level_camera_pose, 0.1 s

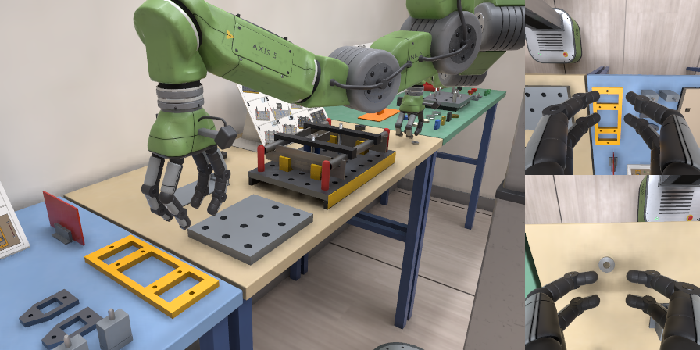R 507 439 1418, -1 100 -1, -62 -1 -78, 35, tips 18 -26 131, 18 25 131, -18 25 130, -18 -25 131. L -107 274 544, 0 100 0, -64 0 -77, 36, tips 18 26 146, 18 -26 146, -18 -26 146, -18 26 146. Base. Camera 1322, 0 38 93, 100 1 0
R627610605499600499438499422035t500500500i500500500m500500500r500500500 L473568386500600500436500423036t500500500i500500500m500500500r500500500 B500500500

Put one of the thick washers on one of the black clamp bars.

R629611605500600500438500422035 L473569386500600500436500423036t500499500
